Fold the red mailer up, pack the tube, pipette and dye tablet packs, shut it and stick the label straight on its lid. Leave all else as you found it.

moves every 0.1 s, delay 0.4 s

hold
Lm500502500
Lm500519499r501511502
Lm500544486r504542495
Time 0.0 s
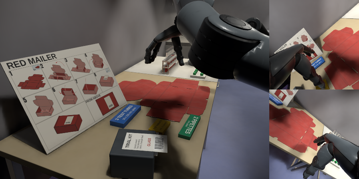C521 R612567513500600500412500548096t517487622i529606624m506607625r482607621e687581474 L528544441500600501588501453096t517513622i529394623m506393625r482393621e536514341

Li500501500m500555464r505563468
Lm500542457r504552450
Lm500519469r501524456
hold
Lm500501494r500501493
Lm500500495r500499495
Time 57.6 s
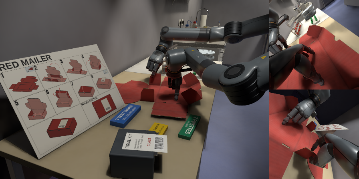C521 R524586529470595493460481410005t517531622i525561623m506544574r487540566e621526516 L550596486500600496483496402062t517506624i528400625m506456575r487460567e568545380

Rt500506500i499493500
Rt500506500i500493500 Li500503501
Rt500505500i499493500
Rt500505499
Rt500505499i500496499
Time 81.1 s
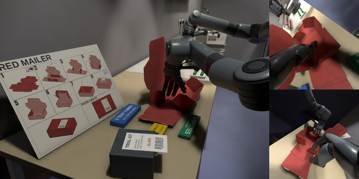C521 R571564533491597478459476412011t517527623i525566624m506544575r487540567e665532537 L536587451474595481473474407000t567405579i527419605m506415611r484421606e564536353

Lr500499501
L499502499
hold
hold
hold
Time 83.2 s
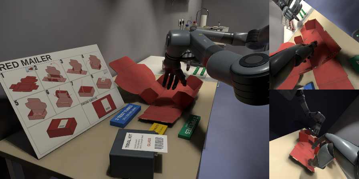C521 R575580540480587454462450422020t517521624i526572625m506544575r487540566e661539533 L536577452475595480474473407000t567405579i527419605m506415611r484422606e562532354

hold
L500500500
R501500500t500497500i500502500
hold
hold
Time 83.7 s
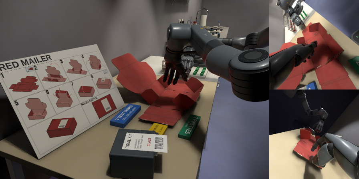C521 R574589538478585452462448423010t517528623i525565624m506544574r487540566e660542531 L536573452475595480474473407000t567405579i527419605m506415611r484421606e561531354

hold
R500499500
R500499499
R500499499
hold
hold
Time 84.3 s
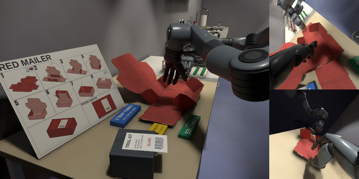C521 R575589538478585453462448423016t517524624i526569625m506544575r487540567e660542531 L536573452475595480474473407000t567405579i527419605m506415611r484421606e561531354

Lt502502502i500499502m500501500
Lt511521515i500494511m500509497r500505498
Lt506552533i501485518m500524489r502520491
Lt479580542i501483516m500536473r502533476
Lt444586529i501487508m500529471r502531467
Lt449559512m500515480r501518472
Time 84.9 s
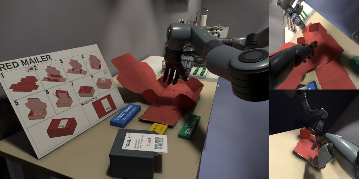C521 R575589537478585453462448423016t517524624i526569625m506544575r487540567e660542531 L536573452475595480474473407000t571410583i527417609m506417611r484422605e561531354

Lt465531499i500496499m500504491
Lt485512497m500502495r500502494
Lm500502496
L506497511501501498500t497496501i500503500
L516493530504502494500t499489503i499506502m500501498r500500498
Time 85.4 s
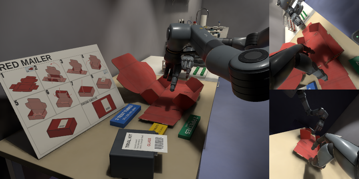C521 R575589537478585453462448423016t517524624i526569625m506544575r487540567e660542531 L536573452475595480474473407066t524508624i529397625m506454579r487459569e561531354

L522499540505502491500t500499500i500499500m500500499r500500499
R501500501 L520516537505502489500t500499500i500498499
L514534527505503490500t500491502i500507502m500500499r500500499e506515518
L507547515506503490500t500499500i500499499m500500501r500500501
L502545505506502492500t500496501i500504501m500501500r500501500
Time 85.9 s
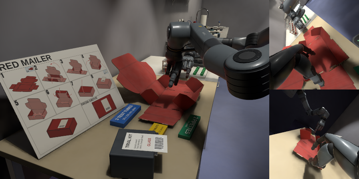C521 R575589537478585453462448423016t517524624i526569625m506544575r487540567e660542531 L542572462482597485470480407059t517505624i528403626m506456575r487459566e561533362

R499500499 L501533500504501494500t500488502i499513501m500500497r500500498
L500521500t500503499i500497499m500501500r500500501
L500516501m500500501r500500501
L500515500i501489498
L500514499500500500500
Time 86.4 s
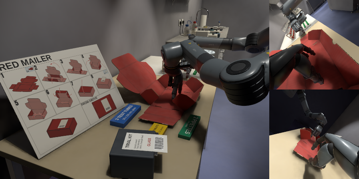C521 R575589537478585453462448423016t517524624i526569625m506544575r487540567e660542531 L547592471498600493464493407052t517500625i528408627m506456574r487460566e565541368

L500515499i500496499
R499502502499500500500 L501515500t500501500i500496499
hold
Li500496499
Li500495499
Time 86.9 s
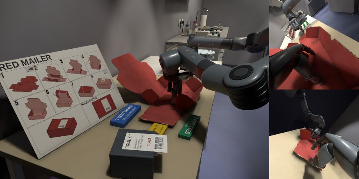C521 R575588537478585453462448423016t517524624i526569625m506544575r487540567e660542531 L547596471499600497463497407060t517506624i528403626m506456575r487460567e566543368

R499507502
R501516503 Li500494498
R501520502
R499517501 Li500494498
R497511499 Li500493499
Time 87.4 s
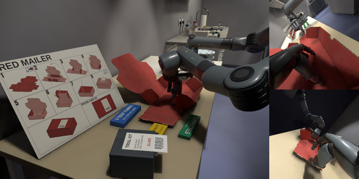C521 R575589537478585452463448424016t517524624i526569625m506544575r487540567e659542530 L547596471500600498463498407060t517507624i528403626m506456575r487460567e566544368

R497507496 Li501493499
R496506493t500495501
R495505492 L500512500
R494504493t500494501 Li500499500
R495502494499499500500t500495501
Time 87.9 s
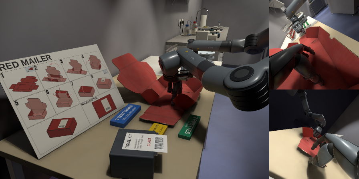C521 R575595536478585452463448423012t517528623i526569625m506544575r487540567e658544529 L547597471500600498463498407063t516507624i529398624m506456575r487460567e566544368

R495499495t500499501i500498500 L500512499i500500499
R497495497t500505500i499494499m500500498r500500499 Li500501500
R498493498500500500500t501515497i499487496m500500497r500500497 L501512500t500497501i499505502
R498492498501500499500t502524493i498479492m500500497 Lt500492502i499511503m500500497r500500498
R497494497502500499500t502520493m500500497r500500497 L501512500t500494501i499509502r500500497
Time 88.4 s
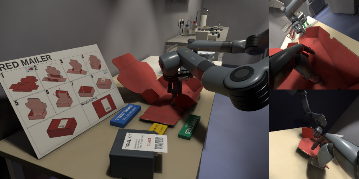C521 R574594533479585453463448423017t517523623i525569625m506544575r487540567e659545529 L547597471500600498463498407063t517506624i529397624m506456575r487460567e566544368

R496497495503500499500t502518492i499485493m500500497r500500497 Lt500491502i499512502m500500497
R496499495504500498500t502517492i499485492m500500497r500500497e505497503 Lt501487501i499517502m500500497r500500497
R496500495504500497500t502520492i498481491m500500497r500500497e504496504 Lt501490501i499515502m500500497r500500497
R496501497504500498500t503520492m500500497r500500497 Lt500494501i499513502m500500497r500500497
R496503497503500498500t503521491i498480491m500500497 Lt500498500i499509501m500500497r500500497
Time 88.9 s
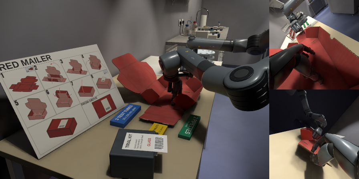C521 R573590531479587455462451422000t518538620i524554620m506544571r487540563e662545530 L547597472500600498463498407057t516502625i528400625m506456572r487460564e566544368

R497503498502500498500t503523490i498480490m500500497r500501498 L498514495t500502500i499506501m500500497r500500497
R497503499t503525490i498479489m500500497 Lt500504499i500504501m500500497r500499498
R496500496503499499500t504525489i498479488m500501498r500501499 Lt500505499i500503501
R493496491508499497500 Lt500506499i500503501m500500501r500499501
R491494486513499494500i498478488m500501499r500501499 Lm500500503r500500502
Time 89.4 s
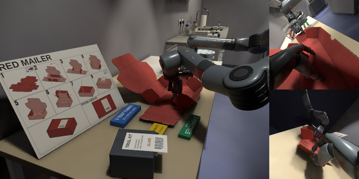C521 R572590530483590461460457419000t517538621i524552621m506544566r487540559e663543531 L547596472500600497463497407050t517496626i528402625m506456567r487460560e566544369

R489495482517500492500 Lr500500503
R489498481519500491500 Lt500498500i499507501r500500501
R488501480520499490500 Lt500494501i499511502m500500499r500499499
R489504481520499490500 Lt500494501i499512502m500500497r500499497
R490507482520500490500t504523490i498477486r500501499 L500513499i499511502
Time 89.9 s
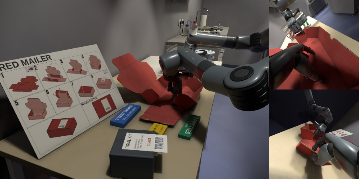C521 R570587525490597477458475413000t517539621i524552622m506545563r487542557e664541533 L547597471500600498463498407058t516502625i528400625m506456568r487459560e566544368

R492507487516500492500 Lt501497500i500509502m500500497r500499498
R495506493508499496500 L499513498t501499500m500499498
R499502502498499501500t503520491i498478487 Lt501500500i500507501m500499499
R504499512487500506500t503517493i498480489 Lt501501500i500506501m500500501r500501500
R507498519480500509500t501509497i499489495 Lt501502500i500505501m500500502r500501501
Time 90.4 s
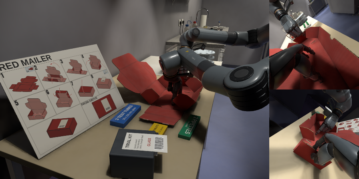C521 R566588517507599512457514411000t517541621i524553623m506545563r486543556e658536534 L547596472500600498463498407054t516499625i528401625m506456565r487458558e566544369

R508500522478500510500t500500501i500499500 Lt500502500i500504501m500500503r500501502
R508502521480500509500t500499500i500501500 Lt500503500i500503501m500500503r500501503
R507500519483500508500t500499500i500502500 Lm500501503r500501503
R505493517487500505500t500501499i500500499 Lt500499500i499505501
R504483515493499503500t500501499 Lt500495501i499510502
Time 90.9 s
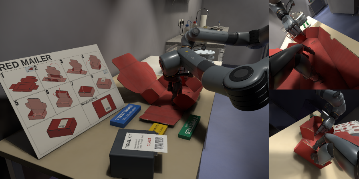C521 R568587522496599490457490410000t517539621i524554623m506545563r486543556e663539534 L547596472500600498463498407056t517501625i528401625m506456566r487458559e566544369

R497473506500502503500t500494500i500505500m500500501r500499501e507489506 Lt500491501i499514502m500499498r500499498
R484465491508506506500t500486501i501513501m500499505r500499505e512487508 Lt500493501i499512502m500500497
R472466477512509508500t500486502i501513502m500498507r500497506 Li499510502r500500497
R462474471514510510500t500491502i501508502m500499507r500498507 Lt501499500i500508501m500500497r500499497
R455487472514510510500m500500506r500499505 Lt501501500i500506501
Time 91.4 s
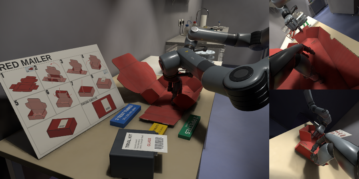C521 R571579528486595473458470414000t517537621i524556623m506545563r486543556e666538534 L547596472500600498463498407055t516500625i528401625m506456569r487459561e566544369

R450499474513510510500m500500504r500500504 L499513496t501502500i500505501m500499499r500499500
R455506480511509509500m500500503 Lt501504499i500504501m500500501
R469508489508506507500r500500502 Lt500504499i500503501m500500503r500501502
R484507497505503504500 L499513497i500504501r500501503
R494505501 Lm500500503
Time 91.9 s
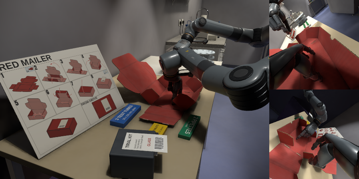C521 R550568516468595501447483417016t517523624i526569625m506544573r487540565e663537535 L547596472500600497463497407053t517498626i528401625m506456564r486458557e566544369

R498503502500501501500
Lt500502500r500500501
Li500504501m500500501
R497509503t500501500i500499500 Lr500501501
R496520504 Lt500498500i499507501
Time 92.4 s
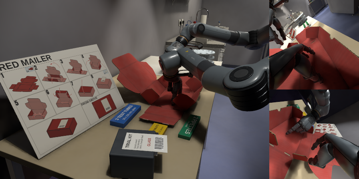C521 R542570513462592510443486419016t517523624i526569625m506544575r487540567e659539533 L547597472500600497463498407057t517501625i528400625m506456568r487458561e566544368

R496528505t500503499i500497499 Lt500495501i499510502m500500498r500500499
R495530506500499500500t500501500i500499500 Li499511502m500500497r500500497
R496524505t500501500 Lt500496501i499510502
R497512503 Lt500497500i499509502m500500497r500499498
Lr500499498
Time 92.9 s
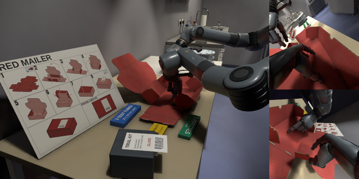C521 R541576514461592510443485419014t517525623i525568625m506544575r487540567e659541531 L547597472500600497463498407057t516501625i528400625m506456569r487459561e566544368

Lm500499498
Rt500504500i499494500 Lr500499498
Lt501498500i500508501r500499499
Rt500504500i499494499 Lt501500500i500507501r500500501
Rt500504500i499493499 Lt501501500i500506501m500501502
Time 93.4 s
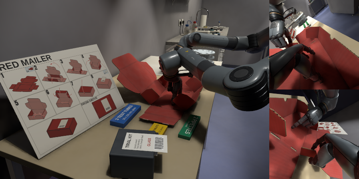C521 R541582515461592510444485418013t517526623i525567625m506544575r487540567e658543530 L547596472500600497463498407056t516500625i528400625m506456565r487458558e566544368

Lt501502500i500505501m500501503r500501503
Rt500504500i500496500 Lt500503500m500501504r500501503
Rt500504500i500496500 Li500503501m500500504r500501503
Rt500504500i500496500 Lr500501503
Rt500504500i500496500 Lm500500503
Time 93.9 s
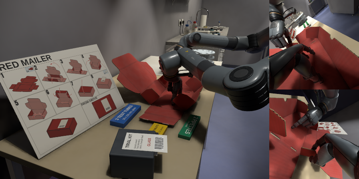C521 R541582515461592510444485418003t517531623i524558625m506544575r487540567e658543530 L547597472500600498463498407057t517501625i528400625m506456566r487458558e566544369

Rt500504500i500496500 Lt500498500i499507501m500500501
Rt500504500 Lt500495501i499510502m500500499r500499499
Rt501506498i500494497r500500499 Lm500500497r500500497
Rt502518493i498482491m500500497r500500497 Lt500497501i499509502m500500497r500500497
Rt504528486i498472483 Lt500499500i499507501m500500497r500499498
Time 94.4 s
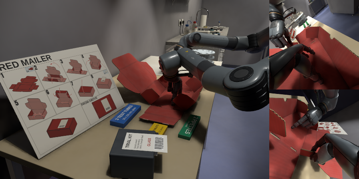C521 R541582515461592510444485418000t517536624i524553625m506544575r487540567e658543530 L547597471500600498463498407058t517503625i529399625m506456571r487459562e566544368

R501502500501500500500t505530485i498471482m500500497r500500497 Lt500498500i499508501
R505502497502501501500t505530485i497470481m500500497r500500497 Lt500497500i499509501r500499499
R510503495503501503500m500500497r500500497 Lt500498500i499508502m500500499
R513505493503502503500m500500497r500500497 Lt501500500i499506502
R514507492503503503500m500500497r500500497 Lt501501500i500505502m500500501r500501501
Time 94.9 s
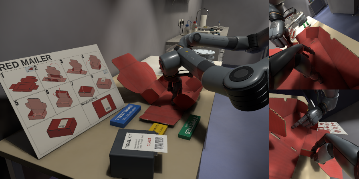C521 R541582515461592511444486418000t516539623i524551624m506544572r487540564e659543530 L547597472500600498463498407057t516502625i528400625m506456566r487458559e566544368

R514509492503503503500 Lt501502500i500504501m500500503r500501502
R513511492502503502500t507528486m500500497r500501497 Lt500502500m500500504r500501503
R511513491501503500500 Lt500501500i500506501
R510515492500502498500 Lt500498500i499507501m500500501r500500501
R508516493500502497500t509528486m500501498r500501499 Lt500496501i499509502m500500498r500499499
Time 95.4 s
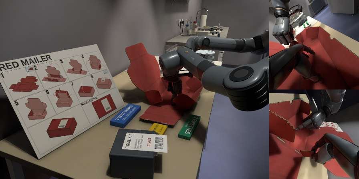C521 R547583511456588518441486421000t514540622i524551624m506544567r487540559e669545530 L547597471500600498463498407058t517502625i528400625m506456567r487459559e566544368

R505515495500502498500 Lm500500497r500499498
R502514497 Lt500499500i499507501
R500515498 Lt500498500
R500517499 Lt500496500i499509501m500500499r500500499
R500517499t509528486i498471482r500501500 L499500498t500497501i499508502m500500498r500500498
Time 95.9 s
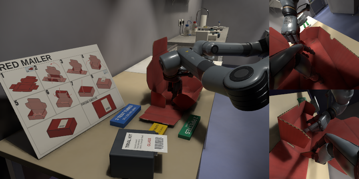C521 R553588508456587521437487424000t513541622i524550624m506545564r487542557e674548528 L547596472500600498463498407057t517502625i528400625m506456568r487458560e566544369

R500517499 L500477498t500501500i499506502m500500499r500500499
L499455498i500503501m500500501r500500501
L499445495t500507498i500495499m500502508r500503507
R500515500500499497500 L501453483498501500500
L502467466496502501500m500500506r500500506
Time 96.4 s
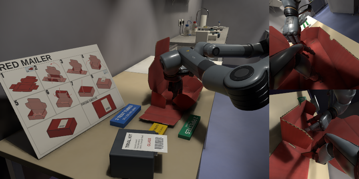C521 R553588507455587521437486424000t510541622i524549624m506545564r486543556e675549528 L548593471499600495464495407052t516500625i528406626m506456565r487458558e565543368

L506482454493502502500m500498503r500499503e499485462
L511492449492502502500
L515497448491502502500
L520501449491503502500
L521502452491503502500
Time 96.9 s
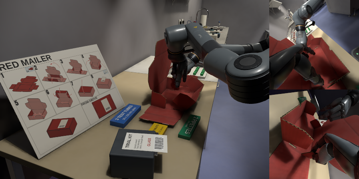C521 R553589507455587521437486424000t510541622i524549624m506545564r486543557e675549528 L549571458496599490462489408061t516506623i528402625m506457574r487460566e562534356

R500515500 L520503458492503502500
L513503470494502502500
L505502486
hold
L498502501
